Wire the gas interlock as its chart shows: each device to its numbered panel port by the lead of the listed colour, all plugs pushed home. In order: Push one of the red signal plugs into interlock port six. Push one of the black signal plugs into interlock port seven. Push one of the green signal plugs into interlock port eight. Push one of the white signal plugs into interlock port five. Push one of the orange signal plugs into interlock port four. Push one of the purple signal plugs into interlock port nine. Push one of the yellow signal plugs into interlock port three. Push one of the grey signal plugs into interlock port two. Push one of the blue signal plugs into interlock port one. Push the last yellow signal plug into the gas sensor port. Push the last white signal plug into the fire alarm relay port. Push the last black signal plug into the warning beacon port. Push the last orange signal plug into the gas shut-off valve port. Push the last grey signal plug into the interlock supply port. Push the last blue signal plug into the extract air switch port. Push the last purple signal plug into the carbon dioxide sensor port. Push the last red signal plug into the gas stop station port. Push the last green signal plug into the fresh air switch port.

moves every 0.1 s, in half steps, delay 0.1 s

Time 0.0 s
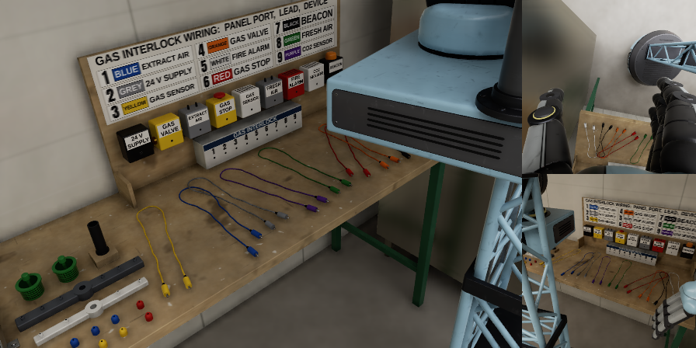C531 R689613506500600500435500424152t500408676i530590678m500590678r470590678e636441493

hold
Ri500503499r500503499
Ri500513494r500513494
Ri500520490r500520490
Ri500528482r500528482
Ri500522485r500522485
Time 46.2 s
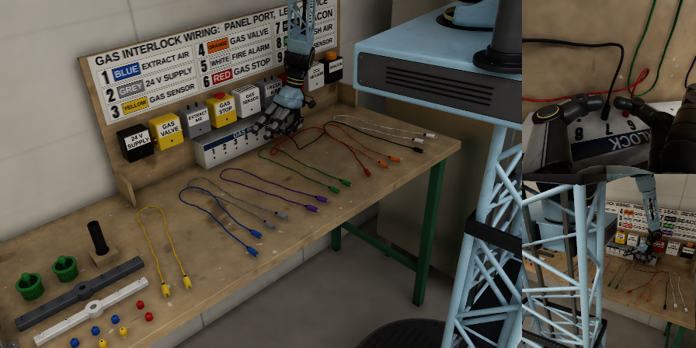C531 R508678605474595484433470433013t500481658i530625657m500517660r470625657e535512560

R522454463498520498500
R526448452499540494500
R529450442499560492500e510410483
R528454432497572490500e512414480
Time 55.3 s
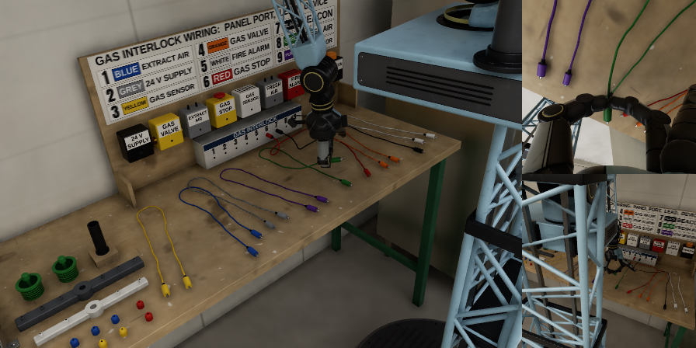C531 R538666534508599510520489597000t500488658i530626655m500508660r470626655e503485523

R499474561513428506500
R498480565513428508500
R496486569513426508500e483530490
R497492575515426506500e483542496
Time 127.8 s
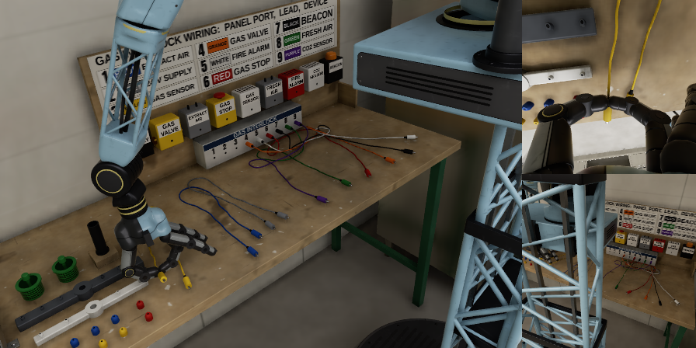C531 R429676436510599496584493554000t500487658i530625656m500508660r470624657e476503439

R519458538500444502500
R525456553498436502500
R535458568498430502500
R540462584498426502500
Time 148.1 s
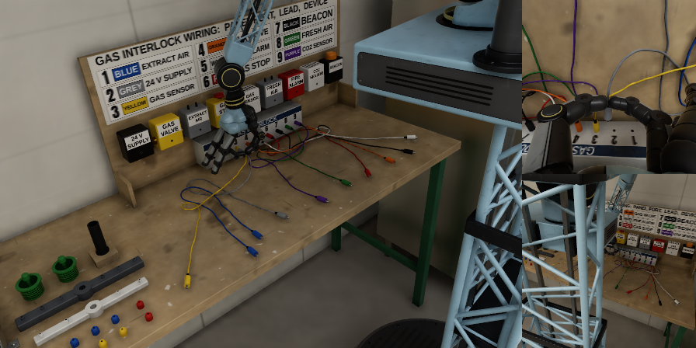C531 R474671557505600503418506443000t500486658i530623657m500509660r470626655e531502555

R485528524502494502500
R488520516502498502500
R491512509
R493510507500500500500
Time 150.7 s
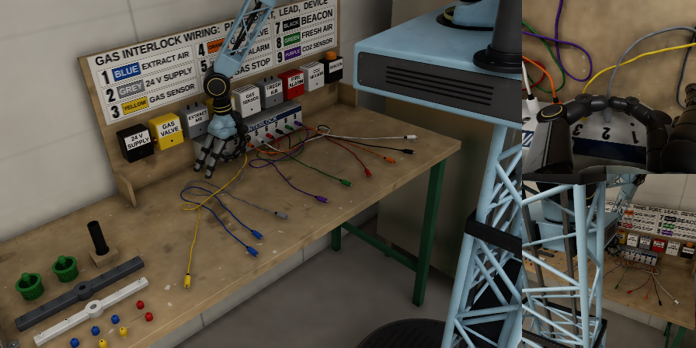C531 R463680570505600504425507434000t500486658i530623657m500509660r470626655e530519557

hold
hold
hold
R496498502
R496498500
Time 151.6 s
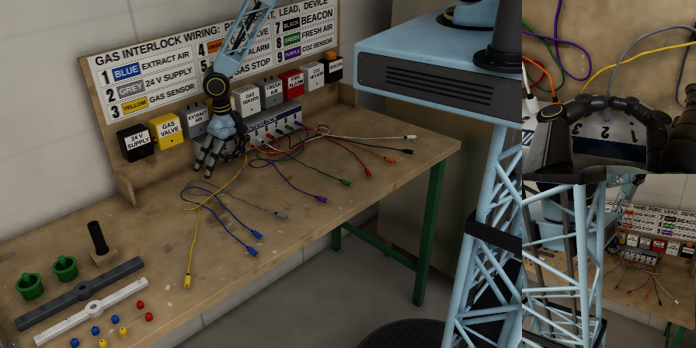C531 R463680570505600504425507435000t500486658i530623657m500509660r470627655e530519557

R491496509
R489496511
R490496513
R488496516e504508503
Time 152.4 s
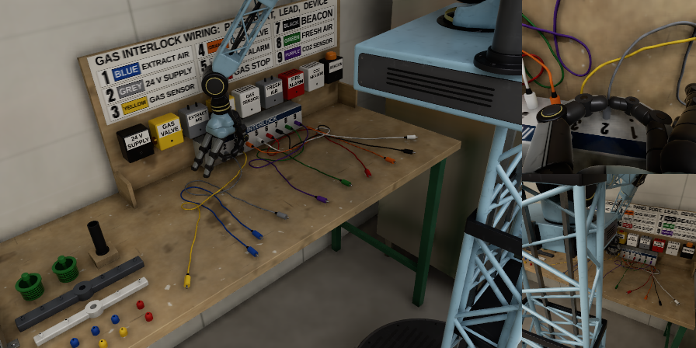C531 R462680571505600505426507434000t500486658i530623657m500509660r470628654e530520557

R493496509r500504496
R496498502
R502498498
R502498498
Rr500498502
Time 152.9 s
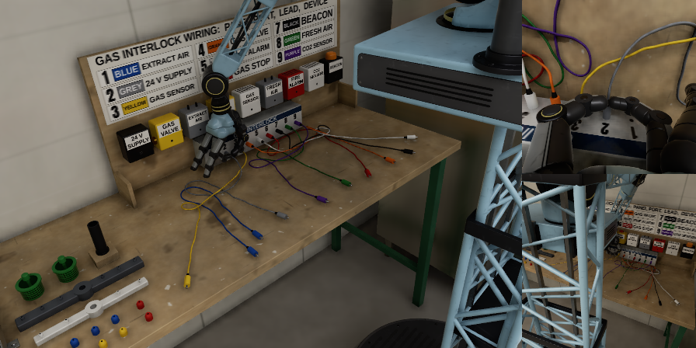C531 R462680571504600505425507434000t500486658i530623657m500509660r470630651e530519557

hold
hold
Rt500501499m500498499r500501499
Rt500500499m500499500r500503497
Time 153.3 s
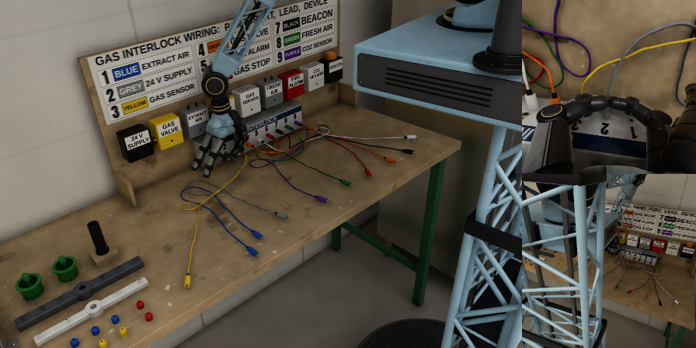C531 R462680571505600505425507434000t500486658i530623657m500509660r470628654e530519557

Rt500499500m500501500
Rt500499500
Rt500498500m500502500
Rt500498500m500502500
Rt500495500m500506500
Rt500496500i500501500m500506500r500497503
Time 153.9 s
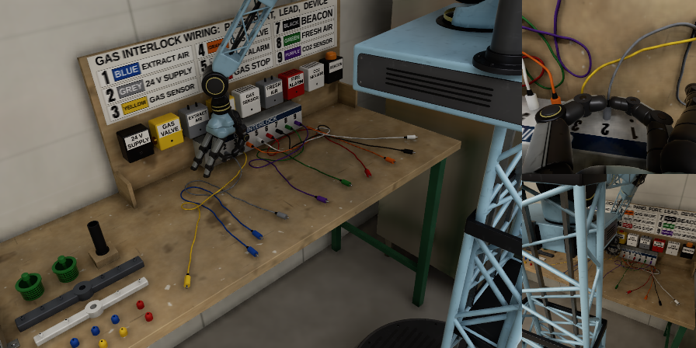C531 R462680571505600505425507434003t500484658i530623657m500511660r470630652e530519557

hold
Rt500499500r500496504
Rr500495504
Rr500495504
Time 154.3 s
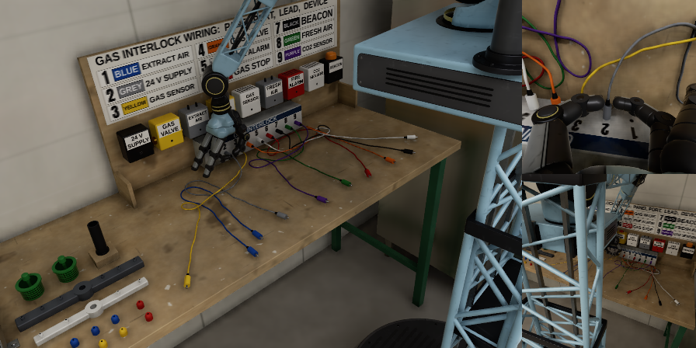C531 R462680571505600505425507434012t500481658i530625657m500516660r470627655e530519557

Rr500496503
Rr500498502
Rr500498502
R500498498
R505490493r500501500
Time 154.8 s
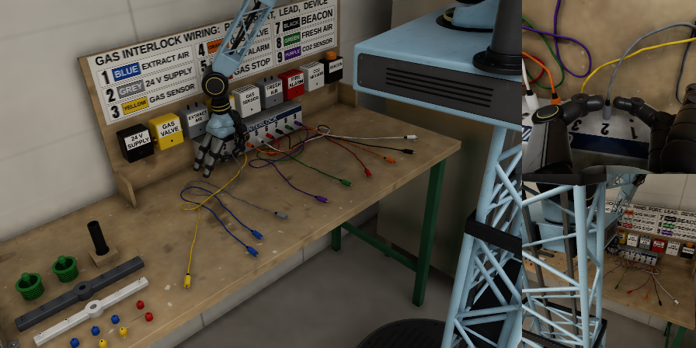C531 R462680571505600505425507434012t500481658i530624657m500517660r470622659e530519557

R510474485
R516458470500512500500r500503497
R520450453500532502500r500502498
R521448441500552502500r500502498e476414469
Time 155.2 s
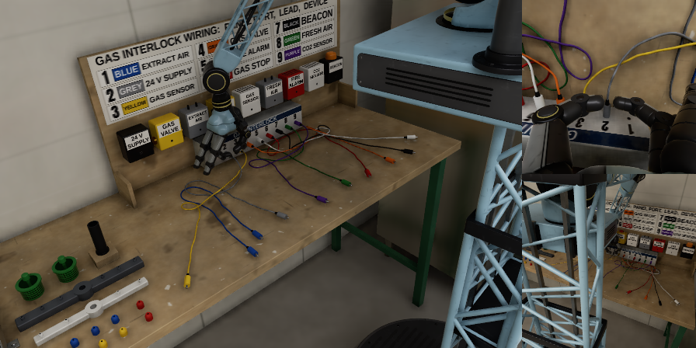C531 R464675568505600505423507437012t500481658i530624657m500517660r470622659e530513557

R520450433500568502500e462412454
R519456427500576502500e457418445
R519464423500578502500e457428441
R518468417500576502500e451434431
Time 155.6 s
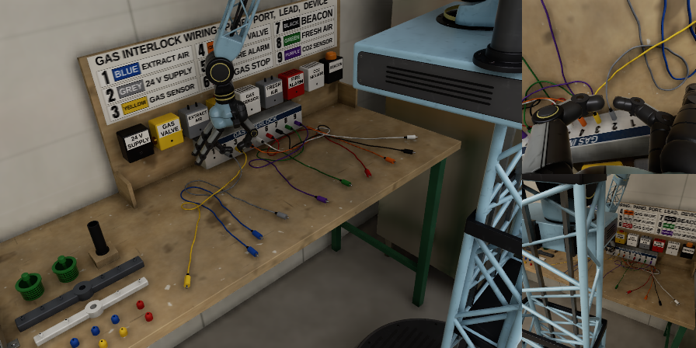C531 R469663552504600503401504485012t500481658i530624657m500517660r470624657e520491544

R515472411500576502500e446438422
R515478406502578502500e441446411
R512482404502580502500e435454399
R514488402502578502500e434464391
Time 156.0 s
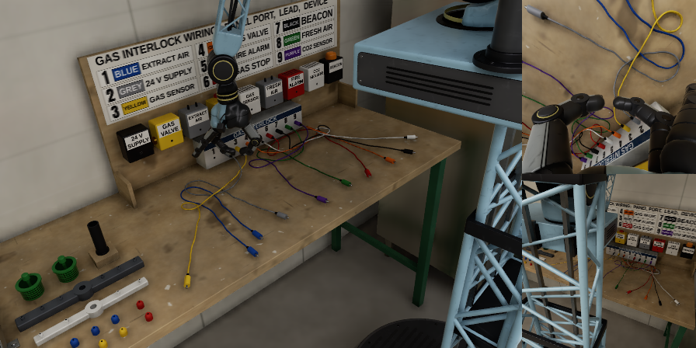C531 R472658536503600502406502534012t500481658i530624657m500517660r470624657e511481530

R512492402504578500500e438472391
R512496404504578500500
R513500406504578500500
R513504408504578500500
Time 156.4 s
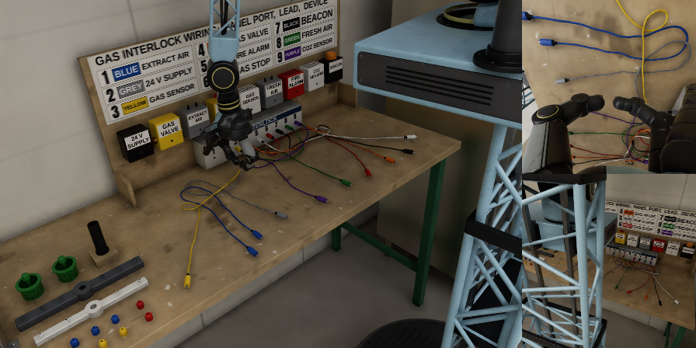C531 R474657515504600503441500581012t500481658i530624657m500517660r470624657e498474507

R511508410504578498500
R510510414504578498500
R511514422504578498500
R511518428504576498500
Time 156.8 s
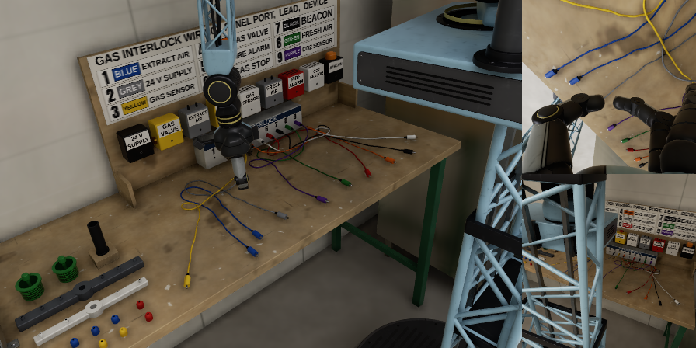C531 R477658496506600503496498600012t500481658i530624657m500517660r470624657e489474487

R514520436503576496500
R514522446502574496500
R511522458502568496500
R509518473502558498500
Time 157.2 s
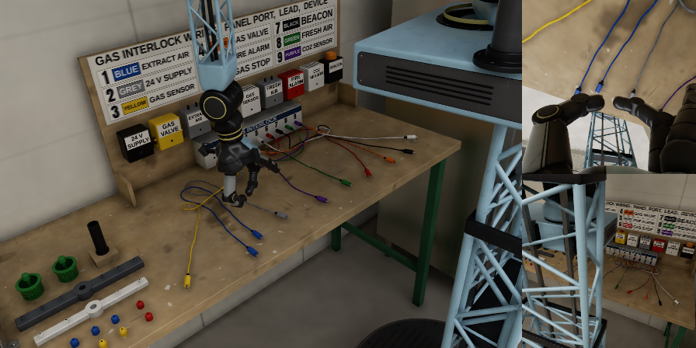C531 R480662483510600501551494586012t500481658i530624657m500517660r470624657e485478475

R508514481500544498500
R507510489500530498500
R504506498
hold
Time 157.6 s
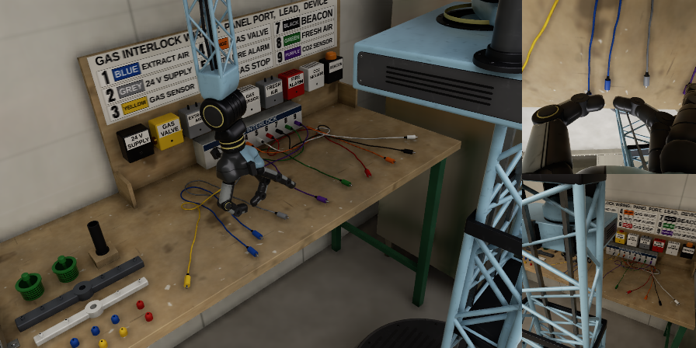C531 R481665478511599498577493563012t500481658i530624657m500517660r470624657e483481474

hold
hold
R500514504
R499530506
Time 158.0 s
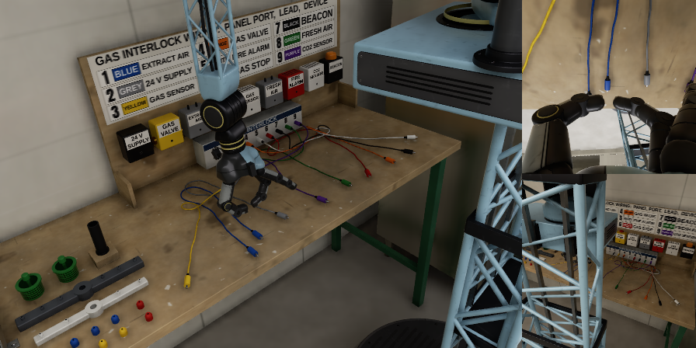C531 R481666478511599498578493563012t500481658i530624657m500517660r470624657e483481474

R499550506
R497562506500498502500
R499566506
R499560506500498502500
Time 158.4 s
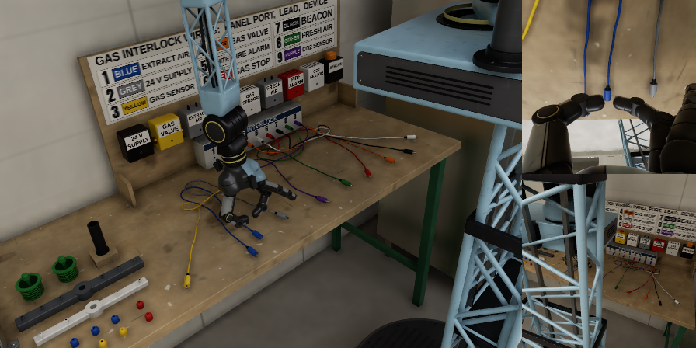C531 R481677479511599498577493563012t500481658i530624657m500517660r470624657e480491476

R500548504
R500532500
R500518500
R500508500
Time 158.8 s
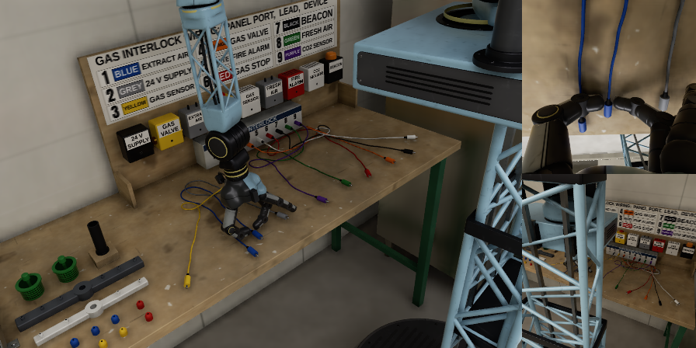C531 R481686480511599498577493564012t500481658i530624657m500517660r470624657e478501478

hold
hold
hold
hold
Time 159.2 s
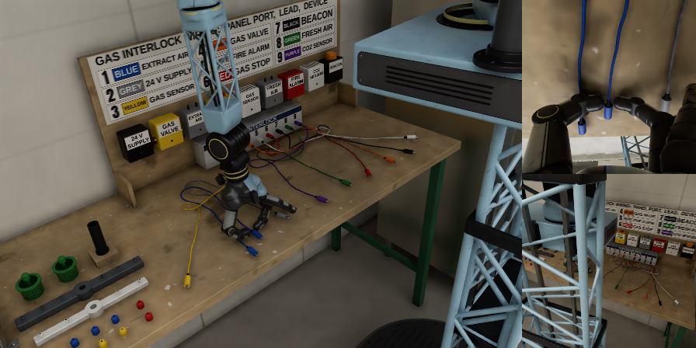C531 R481687480511599498577493564012t500481658i530624657m500517660r470624657e478502478

hold
Rt500504500m500497500
Rt500505500m500495500
hold
Rt500504500m500495500
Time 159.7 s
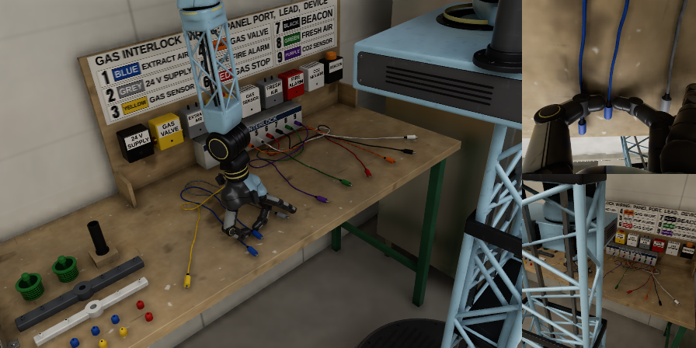C531 R481687480511599498577493564006t500484658i530624657m500514660r470624657e478502478

Rt500504500m500495500
Rm500495500
Rt500501499m500496498
Rt500503498i500497503m500494497r500497503
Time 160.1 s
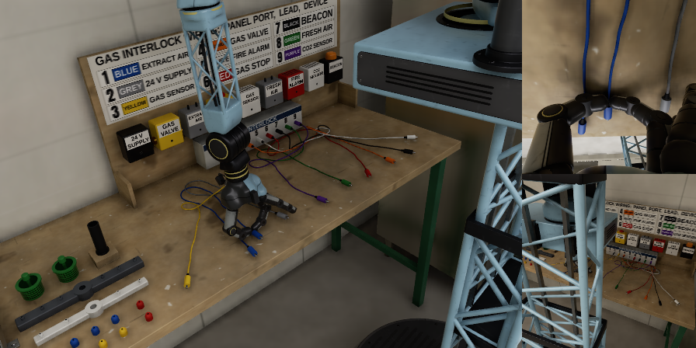C531 R481687480511599498577493564000t500487658i530624657m500510661r470624657e478502478

Ri500495504r500495505
Rr500494505
Rr500497503
Ri500497502
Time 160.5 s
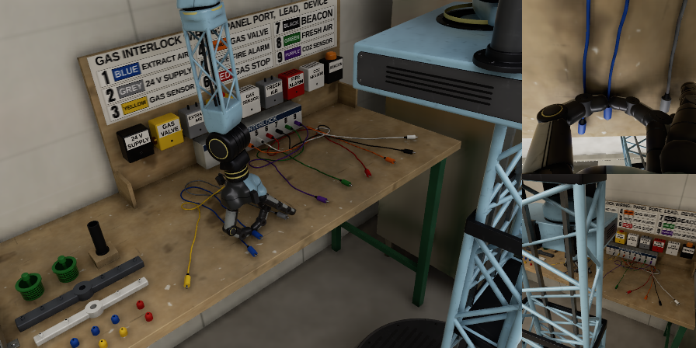C531 R481687480511599498577493564000t500486658i530619661m500510660r470618663e478502478

hold
hold
R500496500
R500492500
R500484500i500499501
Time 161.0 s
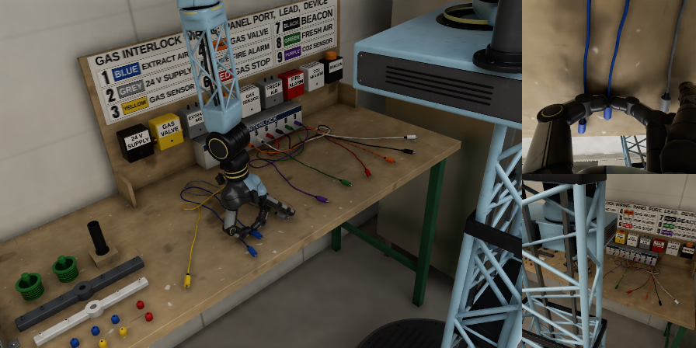C531 R481686480511599498577493564000t500487658i530617663m500509660r470618663e478502478

R502474500t500504498i500498502m500494497
R500466500
R500466500i500497503m500493496r500500499
R500472500t500505497i500496503m500492495
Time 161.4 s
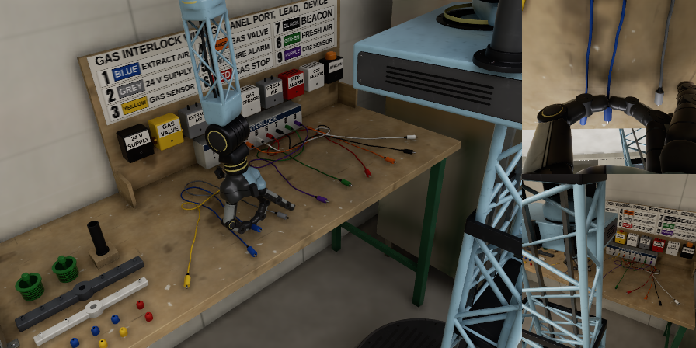C531 R481681480510599498577493564000t500487658i530616664m500509660r470618663e479497478

R500478500i500498501m500491495r500499500
R500488502t500506497i500501499
R500494502i500499500m500490494r500503498
Rt500507496i500496502m500489493r500504497
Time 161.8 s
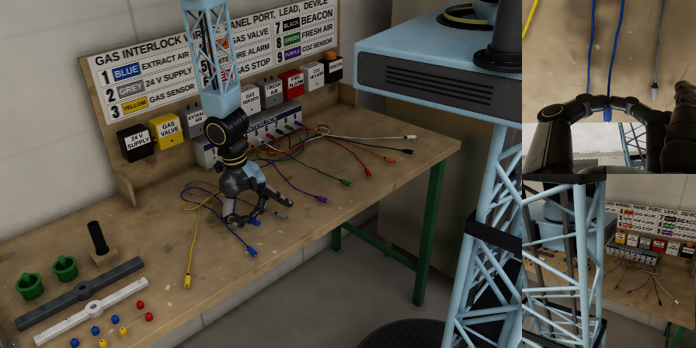C531 R481677480511599498577493564000t500487658i530614666m500509660r470611668e480492477

hold
Rt500508496i500495503m500487493r500501499
Rt500508495i500496503m500487492r500499501
Ri500510493r500507494
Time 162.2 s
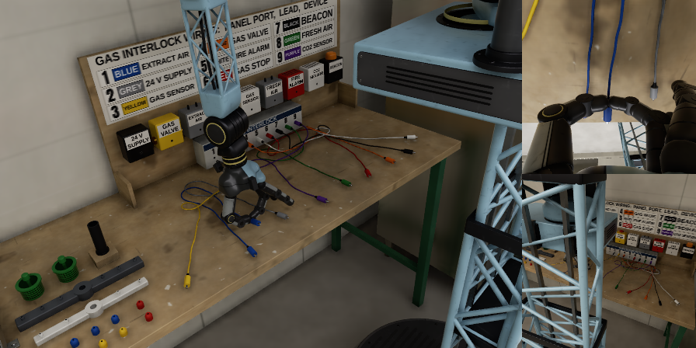C531 R481677480511599498577493564000t500488658i530608669m500509660r470615665e480492477

hold
Ri500512492r500506495
Ri500510492r500507493
Ri500508493
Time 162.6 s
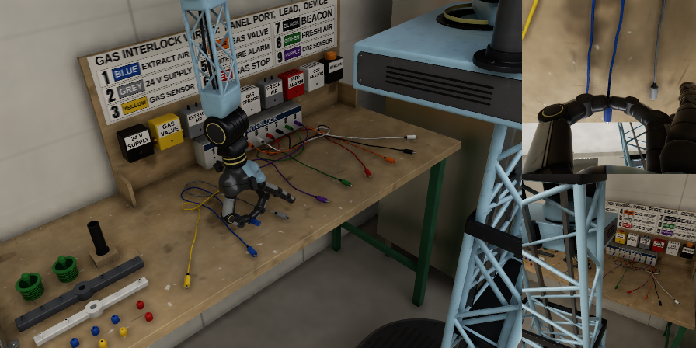C531 R481677480511599498577493564000t500488658i530620661m500509660r470621660e480492477

Ri500504496
Ri500504496r500502498
hold
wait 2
R500490502500488500500
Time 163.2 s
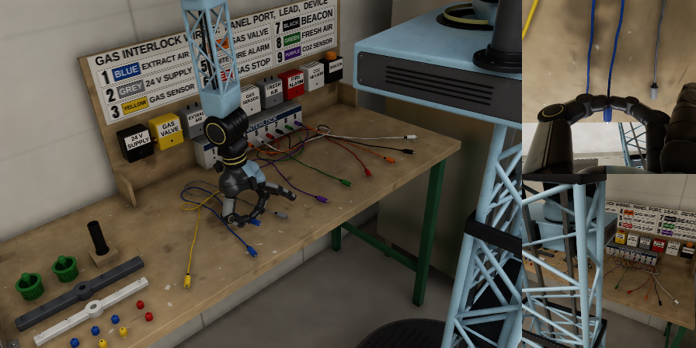C531 R481677480511599498577493564000t500487658i530622659m500509660r470626655e480492477

R499478506500474502500
R499468512498460502500
R498462518498450502500
R495458529498440502500
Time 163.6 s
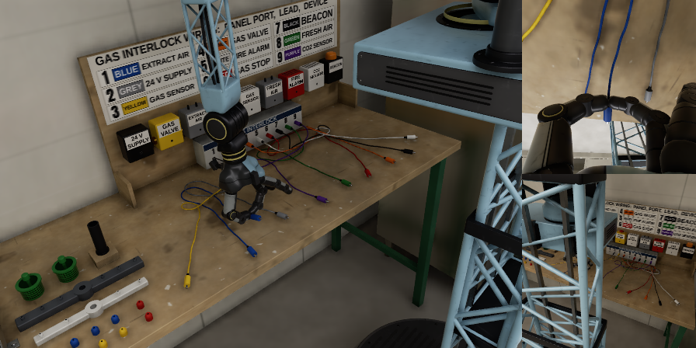C531 R481673481510599499565494576000t500487658i530622659m500509660r470626655e481488477

R496458535498434502500
R493460543498432502500
R492466547498430502500
R492472553498430502500e524474549
